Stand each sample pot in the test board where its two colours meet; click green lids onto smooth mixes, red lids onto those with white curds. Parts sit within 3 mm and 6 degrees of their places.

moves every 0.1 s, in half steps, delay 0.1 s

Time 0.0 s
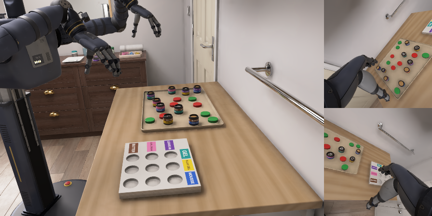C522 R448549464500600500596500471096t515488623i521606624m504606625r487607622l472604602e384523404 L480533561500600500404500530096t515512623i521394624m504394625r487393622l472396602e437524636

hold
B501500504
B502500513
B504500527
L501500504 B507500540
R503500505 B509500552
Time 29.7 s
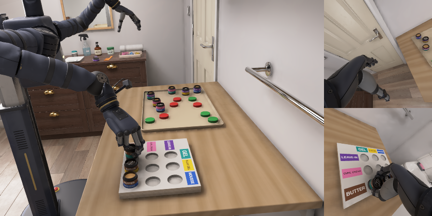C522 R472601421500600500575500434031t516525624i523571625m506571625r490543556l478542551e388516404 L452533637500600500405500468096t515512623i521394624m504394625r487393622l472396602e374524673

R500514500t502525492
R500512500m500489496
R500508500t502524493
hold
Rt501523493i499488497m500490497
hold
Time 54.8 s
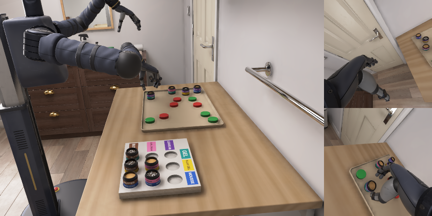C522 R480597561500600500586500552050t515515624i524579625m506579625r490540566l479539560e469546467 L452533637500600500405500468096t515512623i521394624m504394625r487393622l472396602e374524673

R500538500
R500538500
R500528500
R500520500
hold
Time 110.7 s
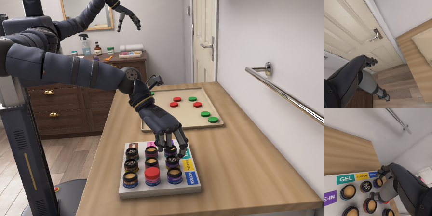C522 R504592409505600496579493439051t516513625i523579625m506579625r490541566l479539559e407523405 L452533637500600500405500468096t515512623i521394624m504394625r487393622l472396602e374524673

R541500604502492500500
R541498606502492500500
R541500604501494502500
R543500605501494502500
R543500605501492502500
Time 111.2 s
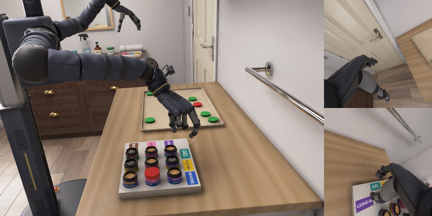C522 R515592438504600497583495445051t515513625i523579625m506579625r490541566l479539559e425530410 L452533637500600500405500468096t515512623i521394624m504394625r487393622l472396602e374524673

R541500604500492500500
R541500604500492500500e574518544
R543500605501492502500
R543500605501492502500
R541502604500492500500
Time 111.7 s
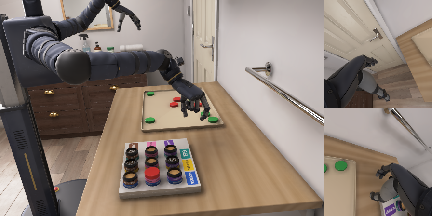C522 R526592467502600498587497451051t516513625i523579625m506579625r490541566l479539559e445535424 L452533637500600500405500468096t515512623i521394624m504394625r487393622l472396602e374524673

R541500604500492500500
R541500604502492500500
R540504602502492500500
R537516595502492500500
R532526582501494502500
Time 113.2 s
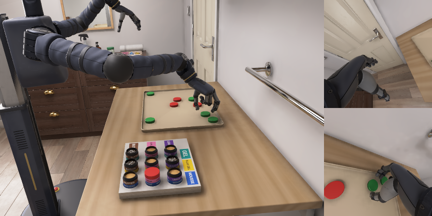C522 R540605502500600500592500462051t516513625i523579625m506579625r490541566l479539559e464545451 L452533637500600500405500468096t515512623i521394624m504394625r487393622l472396602e374524673

R500520500
R500514500
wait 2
Rt500501499
hold
Rt500504500i500496500m501496500
Rt500510500i500495500m501495500
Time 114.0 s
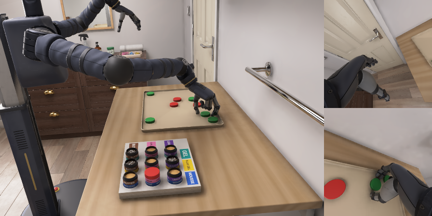C522 R541608502500600500592500462048t515515624i523578625m506579625r490541566l479539559e464546451 L452533637500600500405500468096t515512623i521394624m504394625r487393622l472396602e373524673

Rt500505500i500495500m500495500
Rt500504500i500495500m500495500
Rt500504500i500495500m500495500
hold
Rt500501500i500499500m500499500
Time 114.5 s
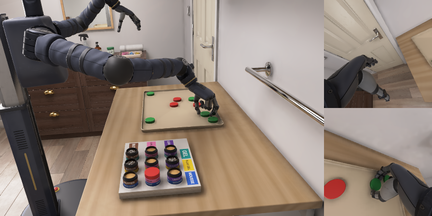C522 R541608502500600500592500462036t515520625i524571626m507571625r490541566l479539559e464546451 L452533637500600500405500468096t515512623i521394624m504394625r487393622l472396602e373524673

Rt501518496i499492498m499493497r500500499l500500499
Rt503533489i498485495m499486494r500500497l500500497
Rt504538485i498482494m499483493
R500498500t503534487i498484495m500485494r500500497l501501497
R498480500t503533488i498482495m500484494r500500497
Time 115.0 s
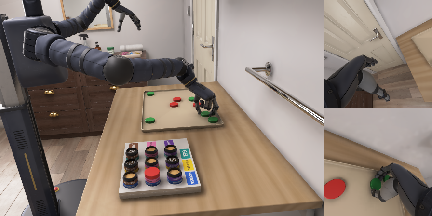C522 R540608502500600500592500462032t516524624i524570625m505570624r490540563l479540556e464546451 L452533637500600500405500468096t515512623i521394624m504394625r487393622l472396602e373524673

R497458495500502500500t502530490i498483496m500485495l501501498
R491438486500506500500t501527492i498486497m500487496r500500497l500500498
R482428471500506500500t501522494i499488497m500489497l500500498
R469440448500506500500t500517496i499490498m501491498r500501497l500500498
R457458428500508500500t500513497i499492498m501493498l500501498
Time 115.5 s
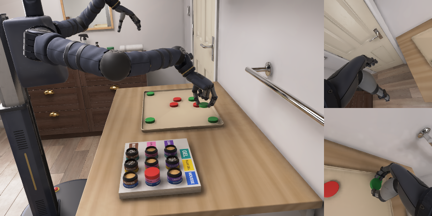C522 R537593495501600500591500458033t515523624i524570625m506570625r490541559l479540553e461540443 L452533637500600500405500468096t515512623i521394624m504394625r487393622l472396602e373524673

R448476414500508500500t500511498i499494499m501494499r500501498
R444490407500506500500t501511498r500501498l500501499
R442498404500506502500t501515497i499493499m500493498
R440500404500508502500t502516496m499492497r500501499
R440500404500508502500
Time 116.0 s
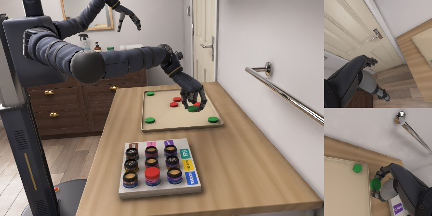C522 R522590470501600500587499451033t515522624i524570626m506570625r490542556l478542551e444535423 L452533637500600500405500468096t515512623i521394624m504394625r487393622l472396602e374524673

R442500404500506502500t502515497m500493498
R442500404500506500500t501516497i498491498m500492498
R442500404500508500500t501518496m500491497
R440500404500508500500
R442500404500508502500t501517496m500492497
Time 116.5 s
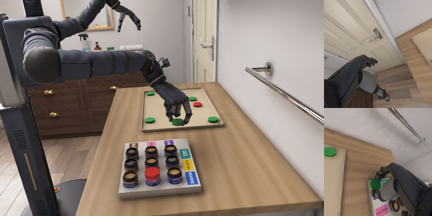C522 R506590444501600500584499446033t516522624i524570626m506570625r490542556l478542551e421528409 L452533637500600500405500468096t515512623i521394624m504394625r487393622l472396602e373524673

R442502404501506502500t501516497e412472473
R442500404502506500500e407476478
R441500402500508500500
R440500404500508500500t500516496i499492498m500493498
R440500404500508500500t500515496i499493498m500494498
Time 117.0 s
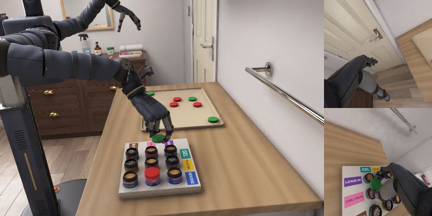C522 R490590418500600501580500440033t515522625i523570626m506570625r490542556l478542551e397521404 L452533637500600500405500468096t515512623i521394624m504394625r487393622l472396602e373524673

R442500404500508500500t500514497
R442502404500506502500t501515497
R447504410500506500500t502520495i499490498m500491497e441484507
R459508431498508500500t502522494i499489497m500490497e460494505
R474510455498508500500
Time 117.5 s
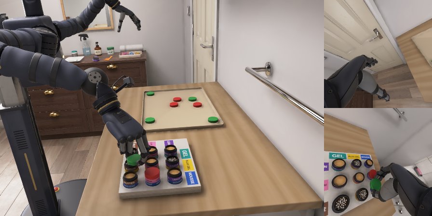C522 R476591394500600500576500435033t515522624i524570625m506570625r490542556l478542551e381515405 L452533637500600500405500468096t515512623i521394624m504394625r487393622l472396602e373524673

R487508478
Rt502521495
hold
hold
R500510500t502520495i498490498m500491497
R502520500t502519495i498491498
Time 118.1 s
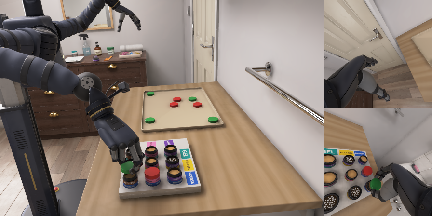C522 R474593391500600500575500434033t515522624i524570625m506570625r490542556l478542551e380515405 L452533637500600500405500468096t515512623i521394624m504394625r487393622l472396602e373524673

R502520500
R502516500t501518496
R500514500t501519495
R500510500
R500506500
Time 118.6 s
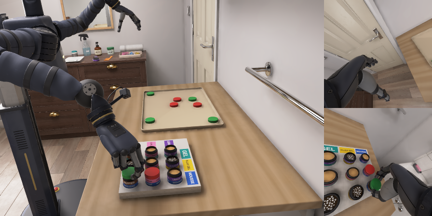C522 R474598391500600500575500434033t515522624i523570625m506570625r490542556l478542551e382516405 L452533637500600500405500468096t515512623i521394624m504394625r487393622l472396602e373524673

R500506500t501520495i499489497
hold
hold
hold
Rt501511498i499495499m500495499
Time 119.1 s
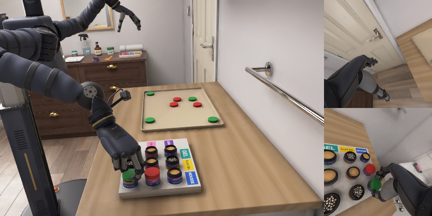C522 R474598391500600500575500434033t515522624i524570625m506570625r490542556l478542551e382516404 L452533637500600500405500468096t515512623i521394624m504394625r487393622l472396602e373524673

Rt501500500i499500500m500499500
Rt500499500i500501500m500501500
Rt500498500i500503500m500503500
Rt500497500i500504500m500504500
Rt500494500i500507500m500507500r500499502l500499501
Rr500497503l501497503
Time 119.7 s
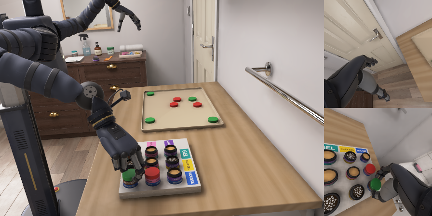C522 R474598391500600500575500434043t515517624i524575625m506576625r490542556l478541551e382516404 L452533637500600500405500468096t515512623i521394624m504394625r487393622l472396602e373524673

Rr500499506l501498505
Rt500499500r500499504l500499503
Rr500500503l500500502
Rr500500502l500500502
Rr500500502
R500496500r500500502l501500502
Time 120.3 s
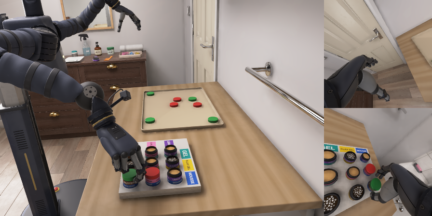C522 R474598391500600500575500434050t515514624i524579625m506579625r490540563l478539557e382516404 L452533637500600500405500468096t515512623i521394624m504394625r487393622l472396602e373524673

R500492500r500500502
R500488500r500500502l500500502
R500482500
R508480494l500500501
R516484483497500495500
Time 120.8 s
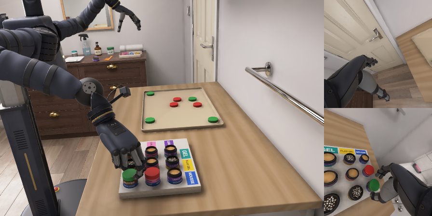C522 R475595390500600500575500434050t515514624i524579625m506579625r490540566l478539559e382515405 L452533637500600500405500468096t515512623i521394624m504394625r487393622l472396602e373524673

R523490479494500492500e509510498
R523498479494500492500e507516497
R518504484493500494500
R510506492
R503508497
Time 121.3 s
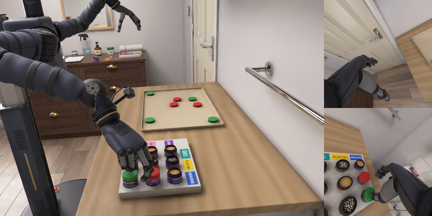C522 R480594386506600495575492434050t515514624i524579625m506579625r490540566l479539559e384518404 L452533637500600500405500468096t515512623i521394624m504394625r487393622l472396602e374525673

R500510500
R500512500
R500518500
R498526500
R498536500500500500500
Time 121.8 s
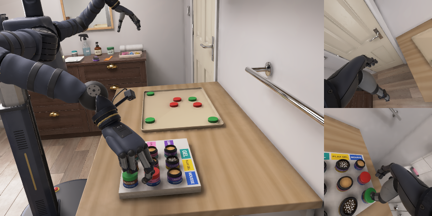C522 R480596386506600495575492434049t514515624i524579625m506579625r490540566l479539559e385518404 L451533637500600500405500468096t515512623i521394624m504394625r487393622l472396602e374525673

R500540498
hold
Rt503497502
hold
Rt504496502
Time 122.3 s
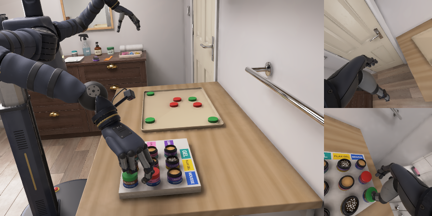C522 R480596387506600496575493434047t513517623i524579625m506579625r490540566l479539559e386518404 L451533638500600500405500468096t515512623i521394624m504394625r487393622l472396602e374525673

R502528492
R502510492t505495502
R502496500496498499500t505494502
R505486515497496497500
R508482545499492498500
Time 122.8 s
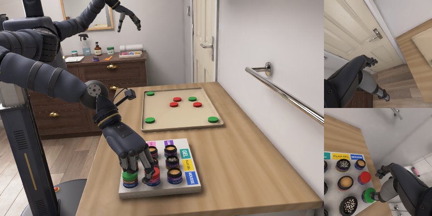C522 R481594388505600496576493436053t518511626i524579625m506579625r490540566l479539559e384517404 L452533636500600500405500468096t515512623i521394624m504394625r487393622l472396602e374525673

R515482577498490500500t499502499e507508497
R519490601500490500500t497503499e519514496
R522496608502490500500e531512497
R521502610501490502500e538512497
R523500610500490502500e551516500
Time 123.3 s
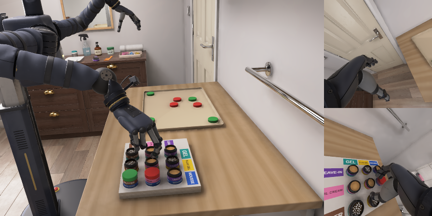C522 R485592413505600496582494442050t515514625i524579625m506579625r490540566l479539559e390519404 L452533637500600500405500468096t515512623i521394624m504394625r487393622l472396602e373524673

R523500612500488502500e559518502
R521500612501488502500e561520502
R521498612502490500500
R521502610501490502500
R523502610501490502500
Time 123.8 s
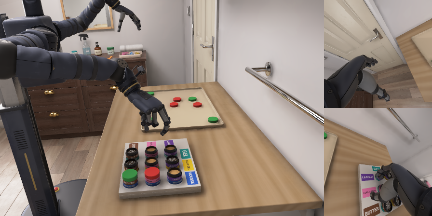C522 R491592443504600497587495451050t515514625i524579625m506579625r490540566l479539559e408525405 L452533637500600500405500468096t515512623i521394624m504394625r487393622l472396602e374524673

R523500612501490502500
R521500612501488502500
R521500612502488500500
R521500610500490500500
R521500610500490502500
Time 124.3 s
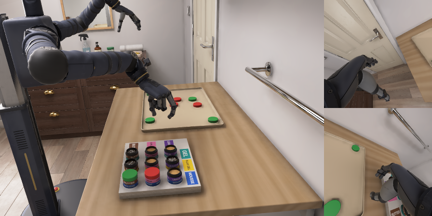C522 R498592477503600498592496461050t515514625i524579625m506579625r490540566l479539559e433532415 L452533637500600500405500468096t515512623i521394624m504394625r487393622l472396602e373524673

R523500612501490502500e590520564
R523500612502490500500e586512572
R523500612500488500500e579518576
R521500610500488502500e571518580
R521502610501490502500
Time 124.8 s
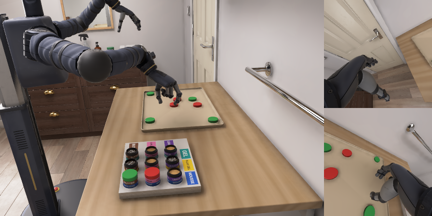C522 R503592504501600499595498469050t515514625i524579625m506579625r490540566l479539559e455537435 L452533637500600500405500468096t515512623i521394624m504394625r487393622l472396602e374524673

R521500610502490500500
R520508605502490500500
R518520597502490500500
R514532573502488500500
R509536541500488500500
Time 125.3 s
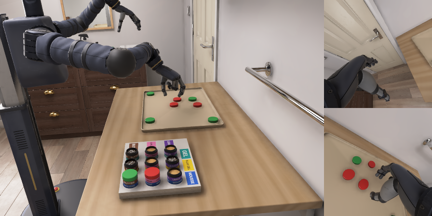C522 R508596531500600500598500479050t515514625i524579625m506579625r490540566l479539559e467542457 L452533637500600500405500468096t515512623i521394624m504394625r487393622l472396602e374524673

R502530517500492500500
R499514504
hold
hold
R500516500
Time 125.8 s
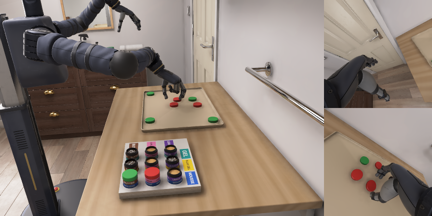C522 R508600533500600500598500482050t515514625i524579625m506579625r490540566l479539559e468543458 L452533637500600500405500468096t515512623i521394624m504394625r487393622l472396602e374525673

R502530499
R500534498
R500528500
R500520500
R500514500
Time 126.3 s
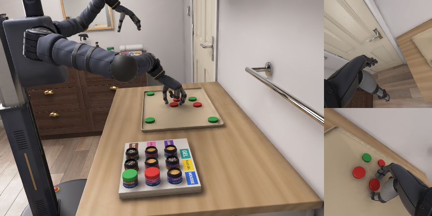C522 R509607533500600500598500482050t515514625i524579625m506579625r490540566l479539559e467547459 L452533637500600500405500468096t515512623i521394624m504394625r487393622l472396602e374525673

hold
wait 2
Rt500504500i500496500m500496500
Rt500510500i500495500m500495500
Ri500495500m500495500
Rt500505500i500495500m500495500
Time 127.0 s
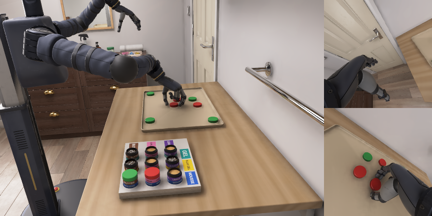C522 R508608533500600500598500482042t515518625i524575625m506575625r490540566l479539559e467547459 L452533637500600500405500468096t515512623i521394624m504394625r487393622l472396602e374525673

Rt500504500i500495500m500495500
Rt501517496i499493499m500493498r500500499l500500499
Rt503534488i498486496m500486494r500500497l501500497
Rt504540484i498483495m499484493
R500498500t503533488i498484495m499485494r500500497l501501497
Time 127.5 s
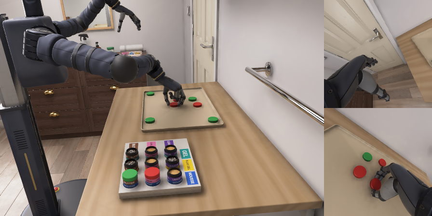C522 R509608533500600500598500482032t515524624i524571625m506571625r490540563l479539557e467547459 L452533637500600500405500468096t515512623i521394624m504394625r487393622l472396602e374525673

R500482500t503527491i498486496m500487495r500500497l501500497
R499462496502504500500t502518495i498491498m501491497l500500498
R495442486502508500500t501510498i499495499m501496499r500500497l500500498
R492432471500510500500t500510498l500500498
R487438452500510500500m500495499r500501497l500501498
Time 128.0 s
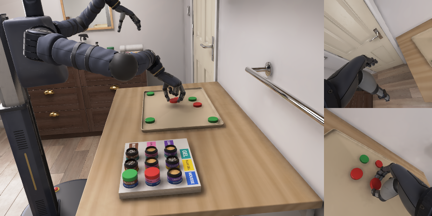C522 R508599531500600501598500478034t515523624i524572625m506572625r491540559l479539554e467542456 L452533637500600500405500468096t515512623i521394624m504394625r487393622l472396602e374525673

R480456429500510500500t501516496i499492498m500493498
R475474412500510500500t502521494i499490498m500490497r499501498l500501499
R472488401500510500500t502524493i498488497m500489496r499501499l500501499
R470496399500512502500t502525492m500488496
R470500399498512501500r500502499l500501499
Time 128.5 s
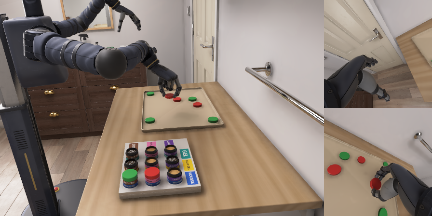C522 R501590506500600501595500468033t515524624i524571625m506572625r490541557l478541551e456537436 L452533637500600500405500468096t515512623i521394624m504394625r487393622l472396602e374525673

R470500399498510501500i499487497
R470500399500510500500
R471500397500512500500
R471500397500512502500
R470500399500510502500t502522493i498488497m499489496
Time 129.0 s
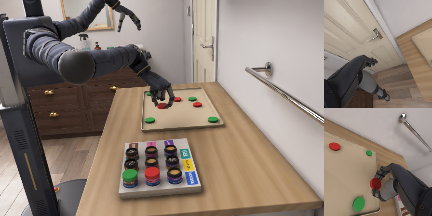C522 R494590481500600500591500459032t515524624i525571625m507572625r490543556l478542551e435533416 L452533637500600500405500468096t515512623i521394624m504394625r487393622l472396602e374525673

R472500399500510500500
R470500399500510500500t502521495i498489498m500490497
R470502399500512500500t502521494
R471500397500512500500t503522494m500489497
R471500397500510500500t503521494m500490497e408476482
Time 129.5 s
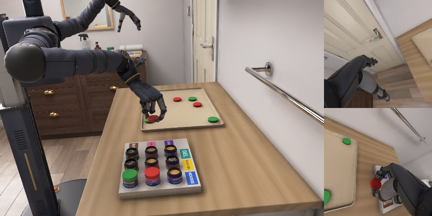C522 R486590453500600501587500450033t515524624i524571625m506572625r490543556l478542551e409524405 L452533637500600500405500468096t515512623i521394624m504394625r487393622l472396602e374525673

R470500399498510500500t502520495i498490497e409482487
R470500399500512500500
R471500397500512500500
R471500397500512500500
R472502401498510500500t502523494i498489498
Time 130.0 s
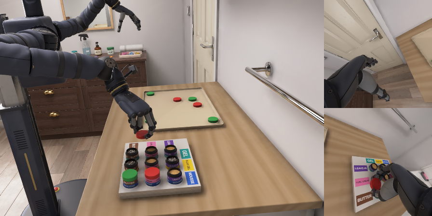C522 R479591425500600501581500441033t515523624i524571625m506571625r490543556l478542551e387518404 L452533637500600500405500468096t515512623i521394624m504394625r487393622l472396602e374525673

R473506407498510500500e454490506
R480508428500512500500e470498503
R488510454500510500500e487498503
R493508478500506502500t501521494e496500501
Rt501520494i499489497m500491497
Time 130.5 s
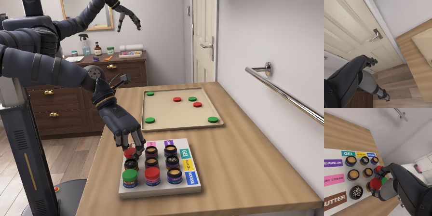C522 R473593406500600500575500434033t515524624i524572625m506571625r490543556l478542551e380517405 L452533637500600500405500468096t515512623i521394624m504394625r487393622l472396602e374525673

hold
Rt501519495i499490498
R500502500t502521494i498489498m500490497
R500510502t502522494
R500518502
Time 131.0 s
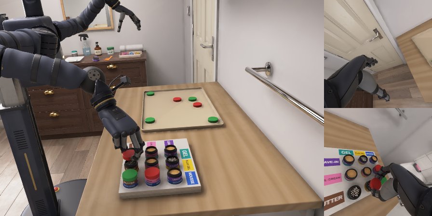C522 R473593406500600500575500433033t515524624i524571625m506571625r490543556l478542551e380517405 L452533637500600500405500468096t515512623i521394624m504394625r487393622l472396602e374525673

R500520502
R500516500
R500514500t502520494i499490497
R500510500
R500508500
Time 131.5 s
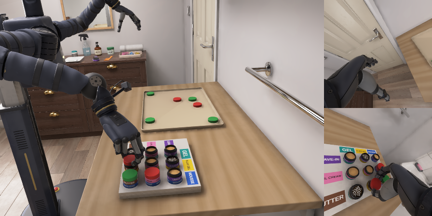C522 R473598406500600500575500433033t515524624i524571625m506571625r490543556l478542551e382518404 L452533637500600500405500468096t515512623i521394624m504394625r487393622l472396602e374525673

R500506500t502522494i498489498
Rt502525493i498488497m499489496
Ri498487497m499488496
hold
Rt502524493
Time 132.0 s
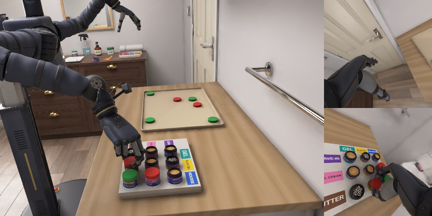C522 R473598406500600500575500433033t515524624i524571625m505571625r490543556l478542551e382518404 L452533637500600500405500468096t515512623i521394624m504394625r487393622l472396602e374525673

Rt502518495i499491498m500492497
Rt500506499i500497499m500497499
Rt500499500i500501500m500501500
Rt500498500i500502500m500502500
Rt500497500i500503500m500503500
Rt500497500i500504500m500504500
Rt500493500i500506500m500506500r500498504l500498504
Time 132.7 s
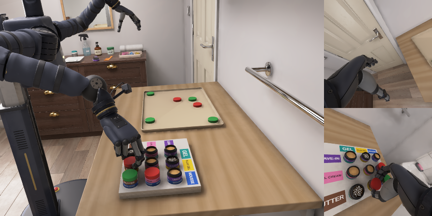C522 R473599406500600500575500433042t515519624i524576625m505576625r490543556l478542551e382518404 L452533637500600500405500468096t515512623i521394624m504394625r487393622l472396602e374525673

Ri500504500m501504500r500499504l500499503
Rt500496500r500498507l501498506
hold
Rr500499505l500500503
Rr500500502l500500502
